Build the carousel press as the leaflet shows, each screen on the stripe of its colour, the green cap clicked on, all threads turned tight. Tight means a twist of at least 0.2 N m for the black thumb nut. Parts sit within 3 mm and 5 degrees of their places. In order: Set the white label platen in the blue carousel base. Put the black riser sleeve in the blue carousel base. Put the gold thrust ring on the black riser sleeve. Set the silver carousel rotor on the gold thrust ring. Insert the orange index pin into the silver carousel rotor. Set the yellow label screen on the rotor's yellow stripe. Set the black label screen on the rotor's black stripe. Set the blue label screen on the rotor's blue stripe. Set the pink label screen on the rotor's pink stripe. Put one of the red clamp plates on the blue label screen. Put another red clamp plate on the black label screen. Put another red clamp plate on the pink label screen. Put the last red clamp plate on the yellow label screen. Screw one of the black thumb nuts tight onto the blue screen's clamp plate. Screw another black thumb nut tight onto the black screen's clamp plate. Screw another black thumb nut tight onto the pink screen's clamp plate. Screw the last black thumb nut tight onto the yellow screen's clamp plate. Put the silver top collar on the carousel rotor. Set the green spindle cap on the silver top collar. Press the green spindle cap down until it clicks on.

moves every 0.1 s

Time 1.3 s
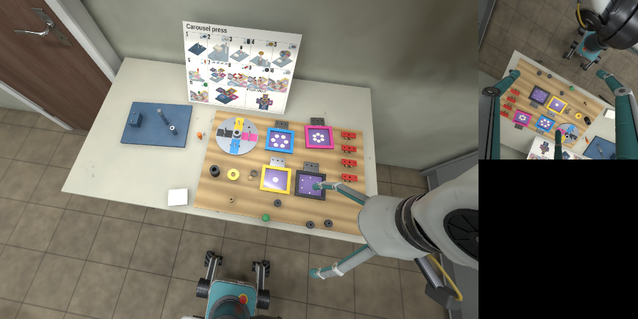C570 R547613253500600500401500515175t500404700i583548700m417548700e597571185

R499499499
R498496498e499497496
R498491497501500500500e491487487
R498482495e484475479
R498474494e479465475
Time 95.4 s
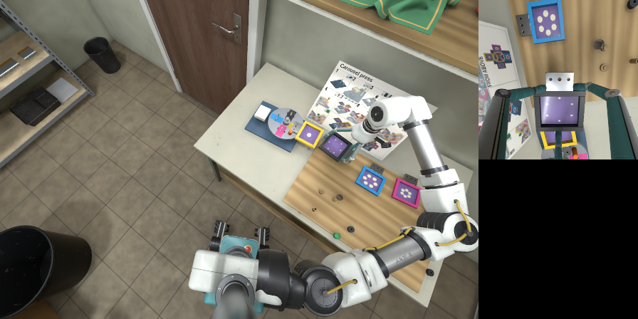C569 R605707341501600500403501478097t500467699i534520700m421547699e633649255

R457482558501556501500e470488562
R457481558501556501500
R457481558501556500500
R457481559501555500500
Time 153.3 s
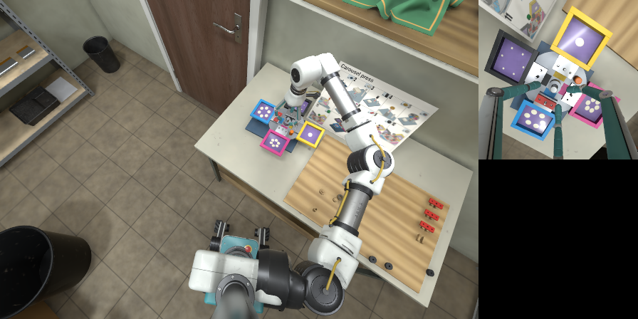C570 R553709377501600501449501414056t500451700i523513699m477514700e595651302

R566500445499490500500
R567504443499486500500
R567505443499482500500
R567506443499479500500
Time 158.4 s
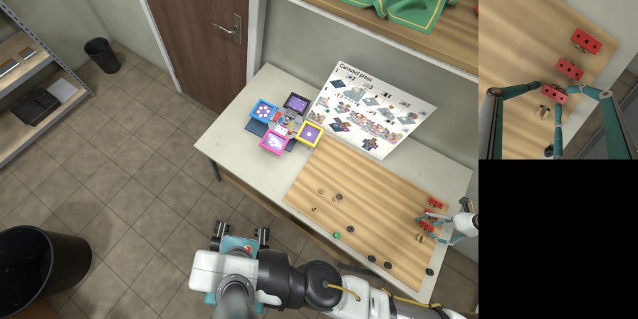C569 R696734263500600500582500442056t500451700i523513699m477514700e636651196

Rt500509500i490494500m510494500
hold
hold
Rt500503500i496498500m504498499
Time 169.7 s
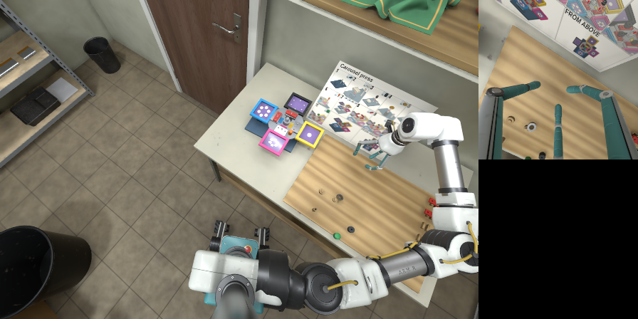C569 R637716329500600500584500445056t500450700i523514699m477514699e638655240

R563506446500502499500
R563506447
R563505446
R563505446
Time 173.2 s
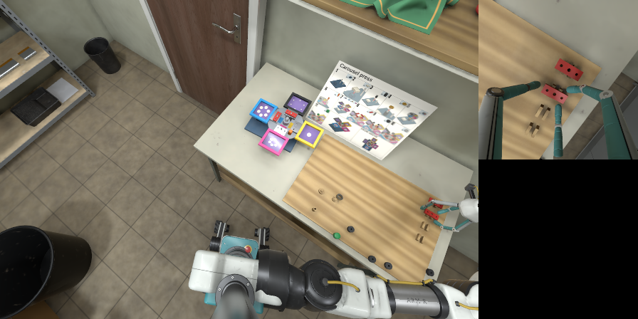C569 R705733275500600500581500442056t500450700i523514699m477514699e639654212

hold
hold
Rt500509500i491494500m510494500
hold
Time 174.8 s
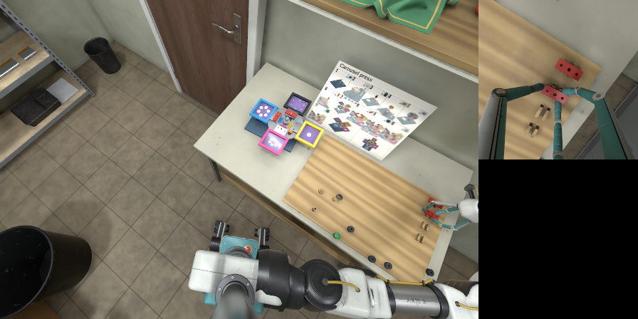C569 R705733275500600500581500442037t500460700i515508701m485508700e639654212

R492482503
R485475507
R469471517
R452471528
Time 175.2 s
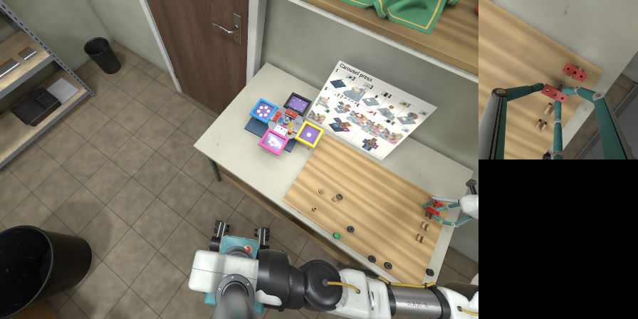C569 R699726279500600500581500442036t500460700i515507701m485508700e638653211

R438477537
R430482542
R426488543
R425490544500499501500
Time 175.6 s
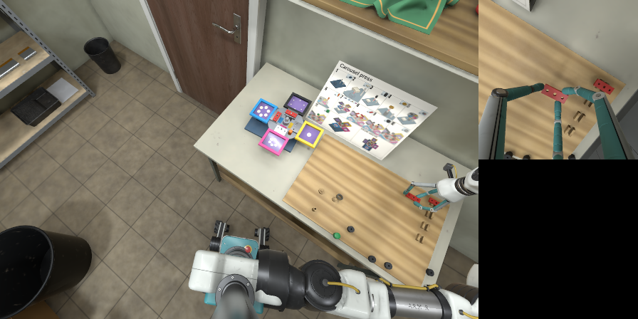C569 R677721292501600500581499442036t500460700i515507701m485508700e638652210

R425491544
R426490544500499501500
R426491545
R425490544500499501500
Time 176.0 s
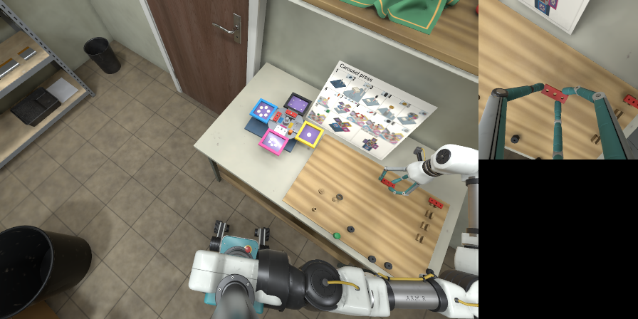C569 R652718307501600500582499443036t500460700i515507701m485508700e639654217

R425490544
R425490544500499500500e499498544
R426491544500499500500
R425490545500499500500
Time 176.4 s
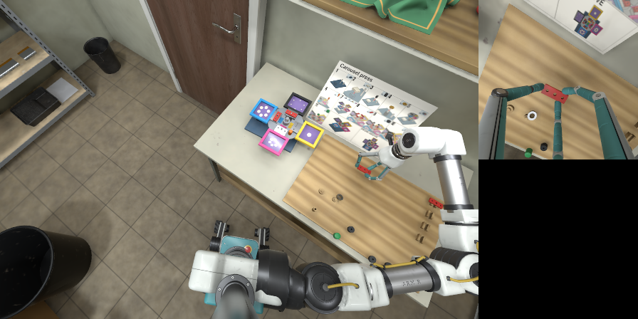C569 R632716319500600500583500444036t500460700i515507701m485508700e639655231

R422489546
R424490545500499501500
R426490544
R426490545501498501500
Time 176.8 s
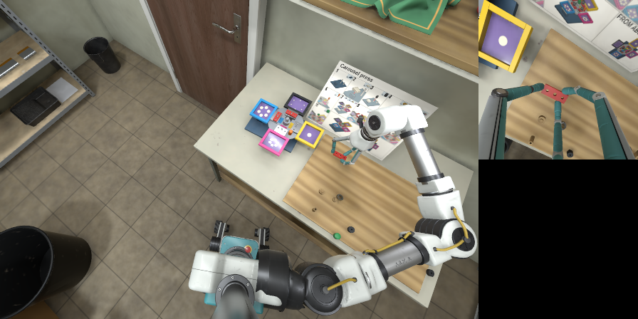C569 R607713334500600500583500445036t500460700i515507701m485508700e635654251

R426491544e473497563
R425491544e469495562
R425490544
R425491544
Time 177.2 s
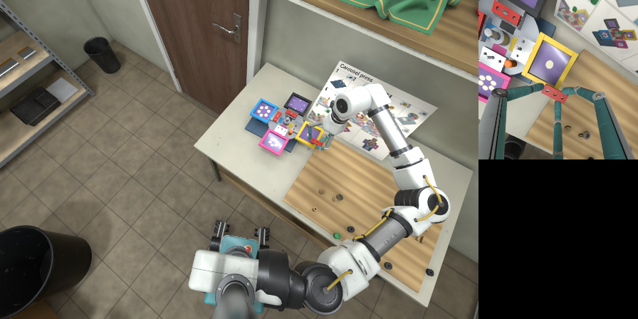C569 R580710351500600500584500446036t500460700i515507701m485508700e625653272

R426491544501499500500
R427492544
R430496541
R437503536
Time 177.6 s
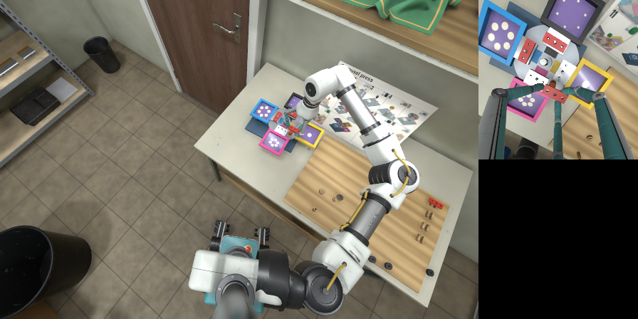C570 R559708364500600500585500447036t500460700i515507701m485508700e609652292

R454510526
R472514515
R488511506
hold
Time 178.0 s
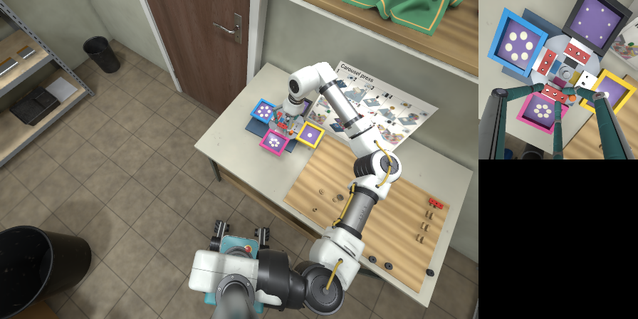C570 R548712370500600500585500447036t500460700i515507701m485508700e600653299

hold
R499499499500500500500
hold
hold
hold
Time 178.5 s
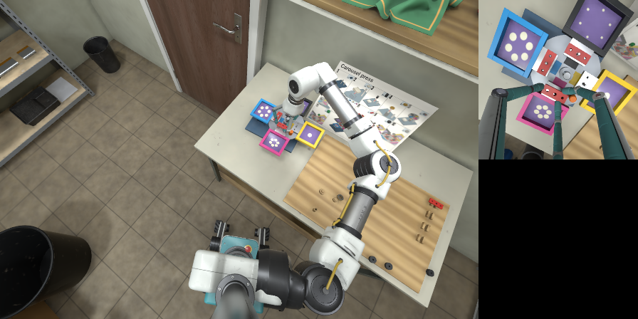C570 R548713371500600500585500447036t500460700i515507701m485508700e600653299

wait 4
R498498499500500499500
hold
R499500498500501499500
R499501496500502500500
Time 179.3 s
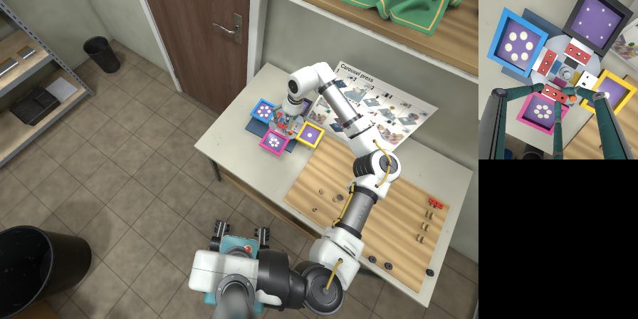C570 R547713370500600500584500446036t500460700i515507701m485508700e600653299

R499503496
R499504497
R499505498
R499505499
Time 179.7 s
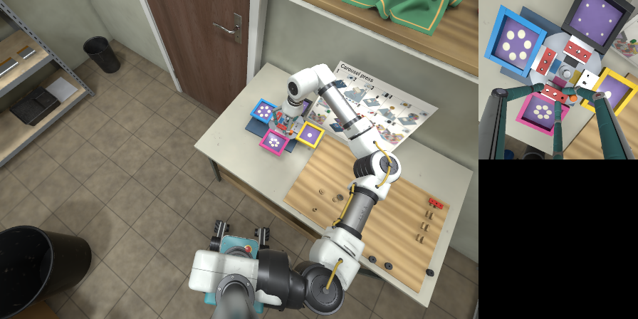C570 R547714370500600500584500445036t500460700i515507701m485508700e600654299

R499505499
R499505499
R499505499
R499505499
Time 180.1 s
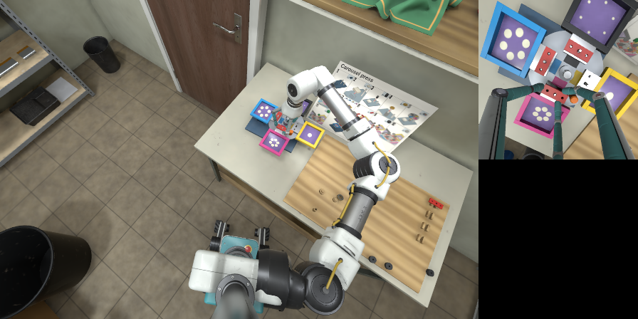C570 R548717370500600500584500445036t500460700i515507701m485508700e600655299

hold
hold
Rt500500499i498501499m502500500
Ri496502498m503501499
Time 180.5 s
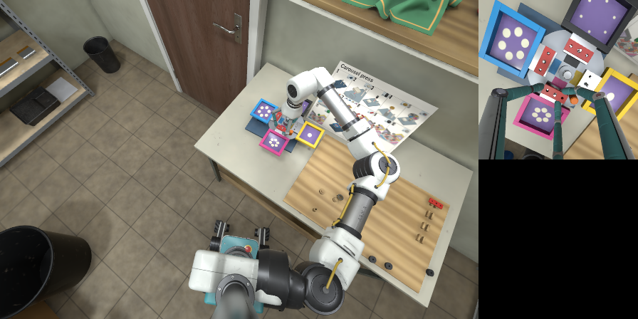C570 R548717370500600500584500445037t500459700i515507700m485508700e601655299

Rt500501499i495502497m505501498
Rt500503500i492501496m507500497
Rt500504500i490500496m509499497
Rt500504501i488498497m511497497
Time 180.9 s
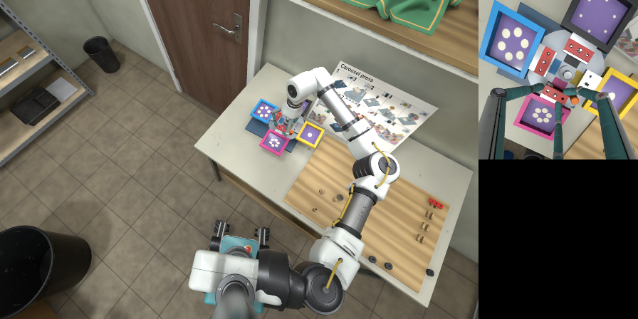C570 R548718370500600500584500445038t500460699i515510698m484509699e600655299

hold
R499498499
R499497499
hold
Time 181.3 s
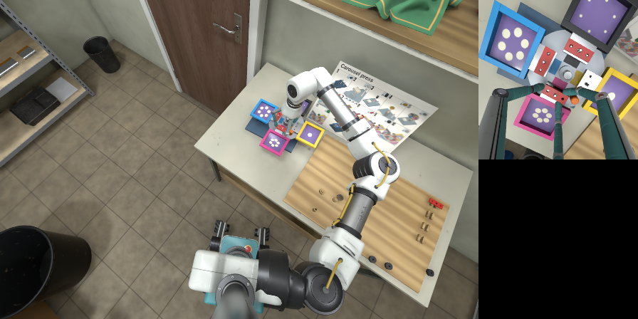C570 R548717370500600500584500445037t500460700i515510699m484509699e600655299

hold
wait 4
R500499499
hold
hold
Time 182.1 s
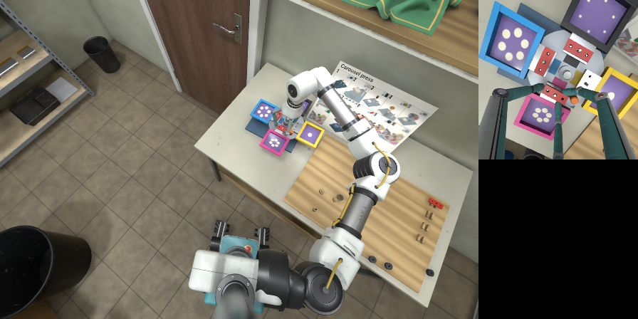C570 R548717370500600500584500445037t500460700i514509699m484509699e601655299

Rt500484500i510506500m490506500
Rt500483500i509505499
Rt500484500i509505499
Rt500499499i505502500
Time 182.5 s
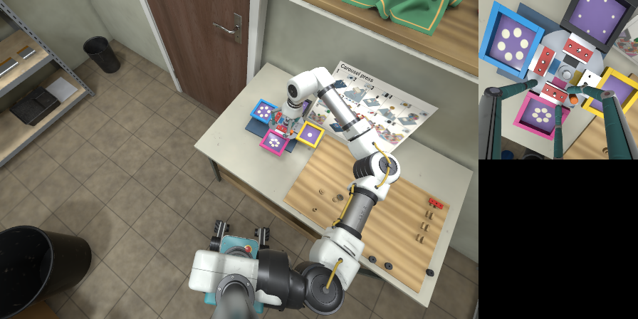C570 R548717370500600500584500445064t500442700i524515698m475515700e601655299

Rt500506499i501500501m501499500
Rt500507500m502498500
Rt500504500i498498501
Rt500502500
Rm501500500
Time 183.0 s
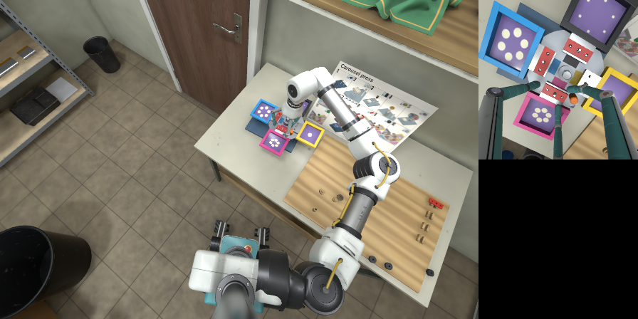C570 R548717370500600500584500445056t500451700i523513699m477513699e601655299

hold
hold
R499492499
R502483497
R512470492
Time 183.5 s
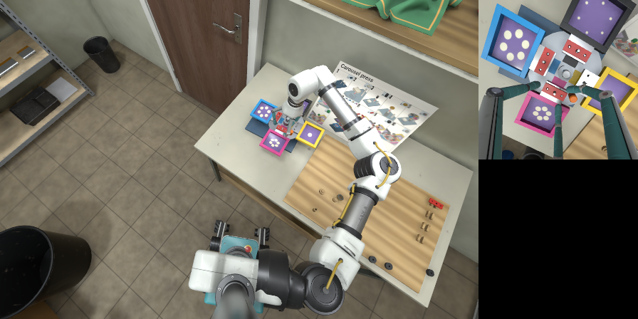C570 R548716370500600500584500445056t500451700i523513699m477513699e601654298

R526463484
R545469475
R560482467
R570496463
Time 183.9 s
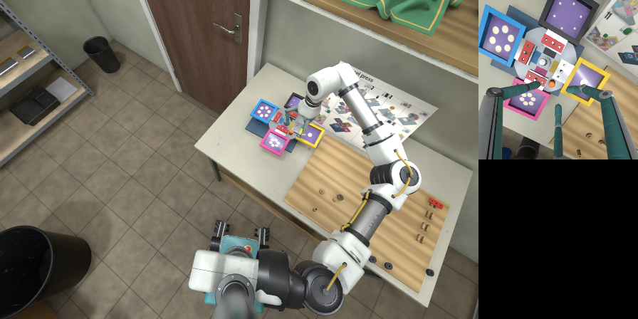C570 R564706362500600501584500445056t500451700i523513699m477513699e610651291

R573503461
R574506460
R573507460499501500500
R573507460
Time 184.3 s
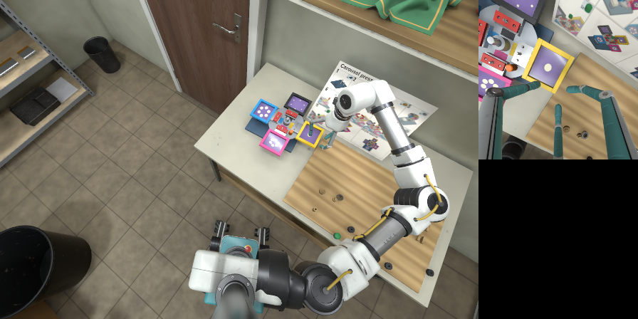C570 R588708350500600500583500445056t500451700i523513699m477513699e625653273

R573507460e530501443
R573507460500501499500
R574507460
R574507460
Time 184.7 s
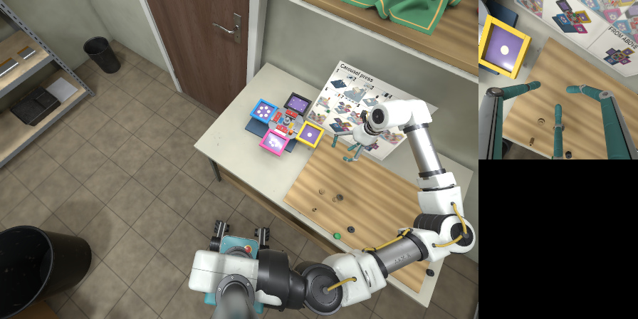C569 R612711337500600500583500444056t500451700i523513699m477513699e634653254

R574507461
R573507461
R573507461
R573507460500501499500
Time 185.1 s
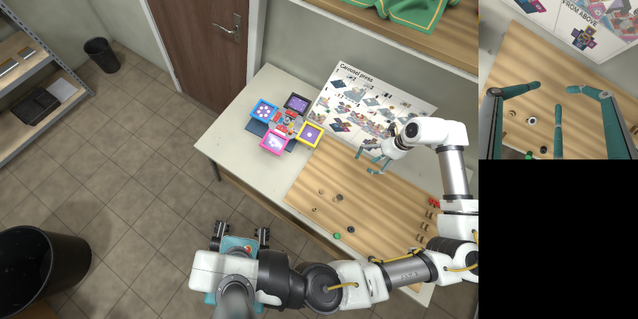C569 R637714325500600500583500444056t500451700i523513699m477513699e638654238

R574507460
R574507460
R574507460
R574508460
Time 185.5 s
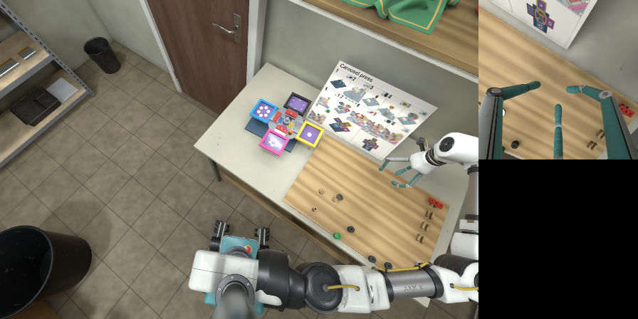C569 R662717312500600500582500443056t500451700i523513699m477513699e639654226

R573507461500501499500
R573507460
R573507461
R574507460
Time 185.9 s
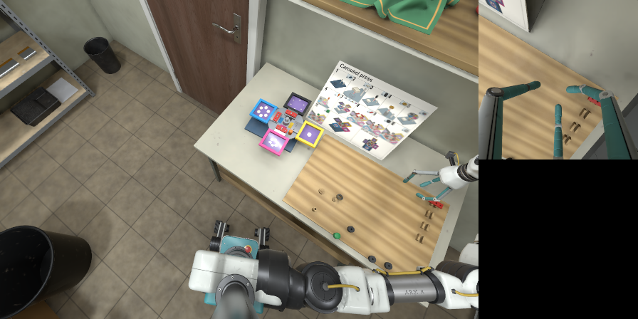C569 R687720300500600500582500442056t500451700i523513699m477513699e639654223

R572509461
R566513463e499500528
R557518468
R541519477
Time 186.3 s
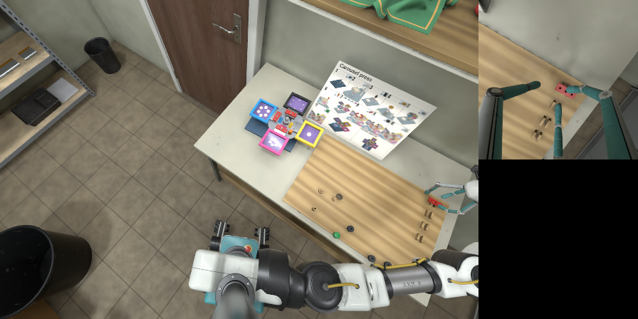C569 R707724290499600501582501442056t500451700i523513699m477513699e639655229

R524518486
R509512494
R501505497
hold
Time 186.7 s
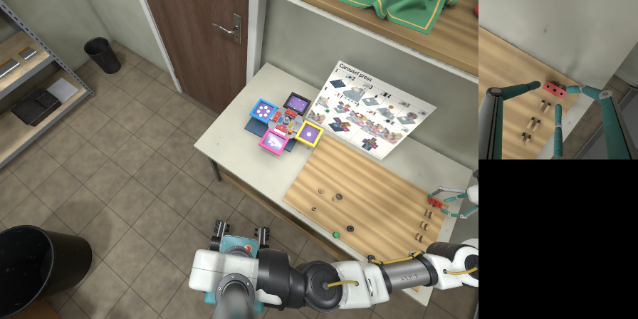C569 R713730287501600500582500442056t500451700i523513699m477513699e638656235

hold
hold
hold
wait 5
R498503500
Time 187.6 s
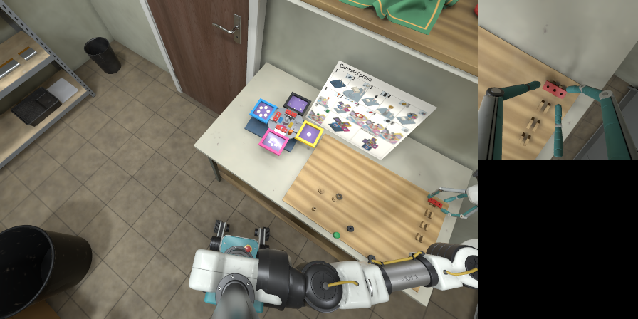C569 R713730287501600500582499442056t500451700i523513699m477513699e638656234

R498507500500501501500
R498511500
R497512499
R497508499
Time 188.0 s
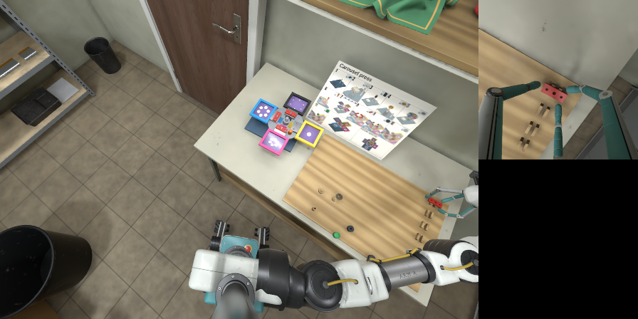C569 R714734287500600500581500442056t500451700i523513699m477513699e638657237

hold
hold
hold
hold
Rt500509500i490494500m510494500
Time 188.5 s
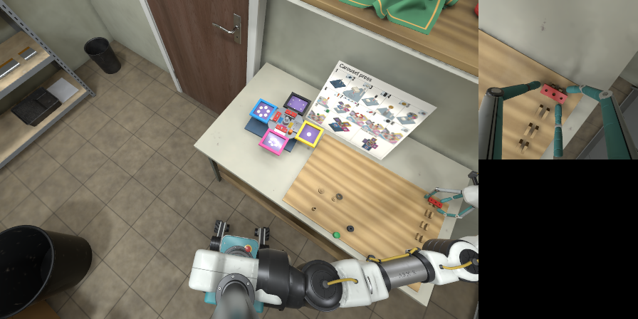C569 R714734287500600500581500442056t500451700i523513699m477513699e638658237

hold
Ri493496500
Rt500503500i496498500m504498500
Rt500505500i493497499m506496499
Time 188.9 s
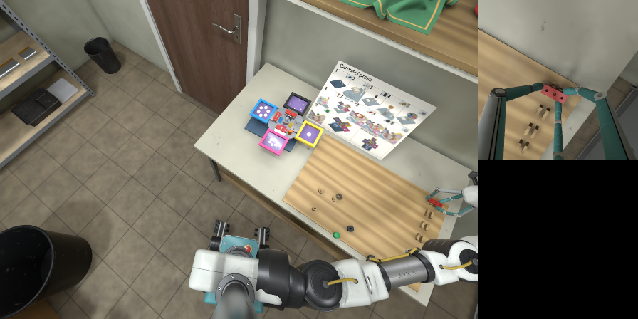C569 R714734287500600500581500442040t500458700i516509700m484509700e638658237

Rt500507499i491496498m509495498
Rt500508499i489495497m511494497
Rt500508499i488495496m513494495
Rt500508499i486494495m513494495
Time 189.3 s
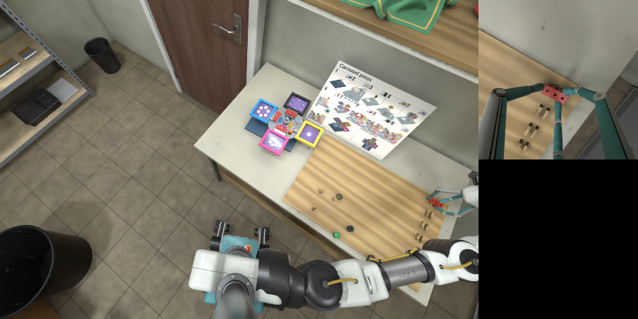C569 R714734287500600500581500442037t500460700i515508700m485508700e638658237

hold
hold
R496494499
R495490500
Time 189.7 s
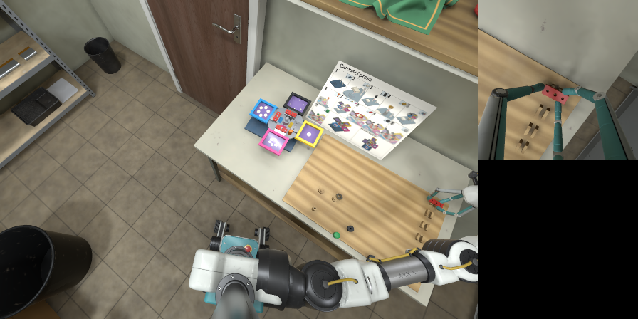C569 R714734287500600500581500442036t500461699i515508700m485508700e638658237

R490481502
R482474507
R465470517500501500500
R448471528500503500500
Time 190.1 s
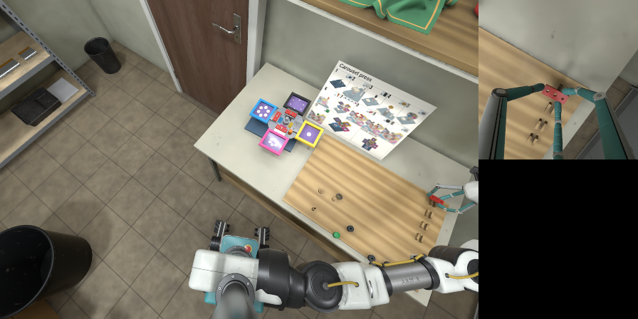C569 R707727291500600500581500441036t500461699i515508700m485508700e638655232

R433476537500507500500
R426482541500512500500
R423487542500517501500
R422489543500522501500
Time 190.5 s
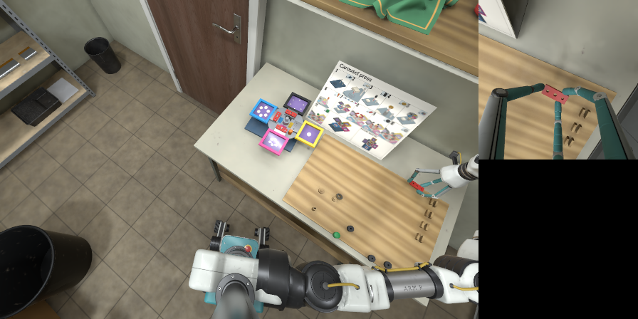C569 R687721303501600500574499433036t500461699i515508700m485508700e639655226

R422490543501525501500
R422490543501528501500
R422490543501530501500e499500526
R422490543500530501500
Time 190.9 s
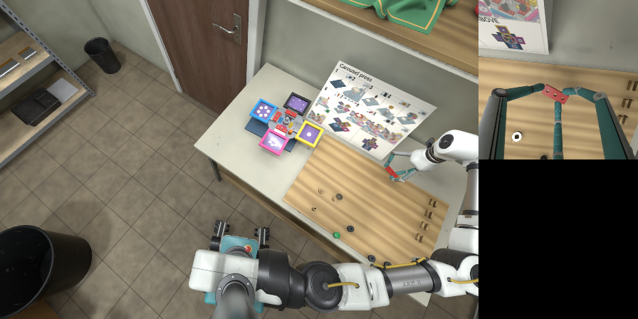C569 R659718319501600500547500412036t500461699i515508700m485508700e639655230

R423489544500530501500
R422489543500530501500
R423489543500531500500
R423490543500531500500
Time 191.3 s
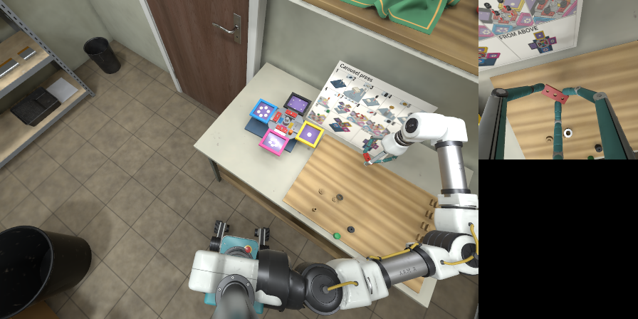C569 R636715331500600500519500402036t500461699i515508700m485508700e637654242

R423490543500531501500
R422490543500530501500e482498552
R422490543501530501500
R423489544500530500500
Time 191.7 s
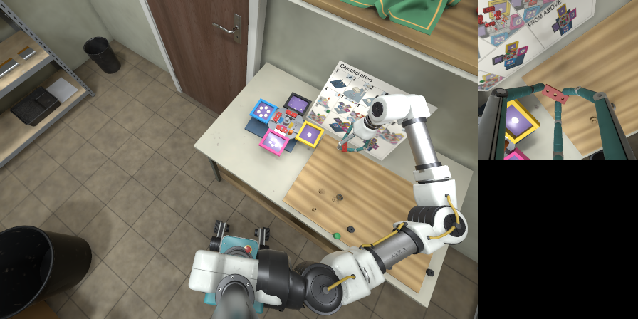C569 R608712347500600500480500402036t500461699i515508700m485508700e632654259

R423490544500528500500
R423490544500526500500
R422490543501521500500
R423491542501517500500
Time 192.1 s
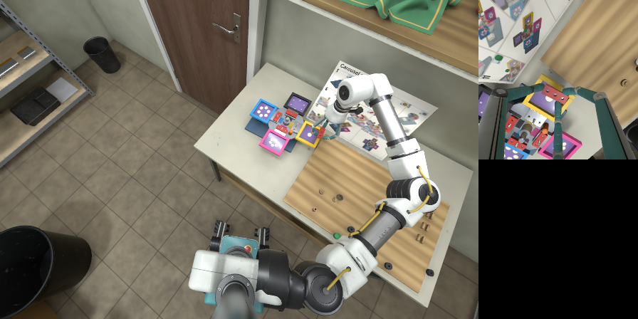C570 R586709360500600500456500410036t500461699i515508700m485508700e620653279

R427495540501511500500
R435502536501507500500
R452509526
R470513516
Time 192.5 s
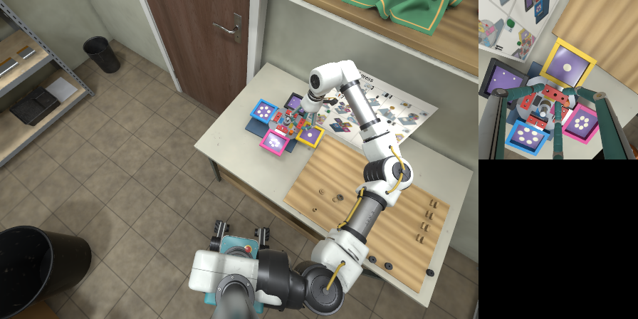C570 R565709372500600500447500415036t500461699i515508700m485508700e606652294

R486511507
hold
hold
hold
hold
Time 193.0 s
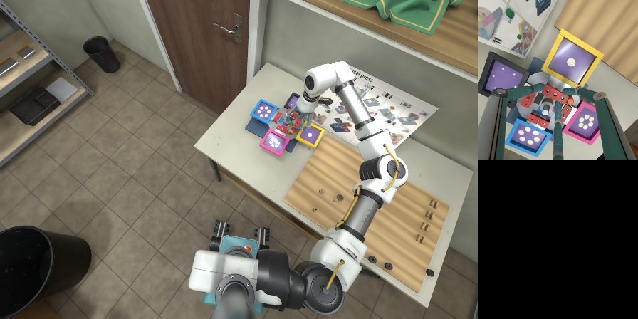C570 R562713374500600501447500415036t500461699i515508700m485508700e604654296

hold
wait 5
R499499498
R500500498
R501502497
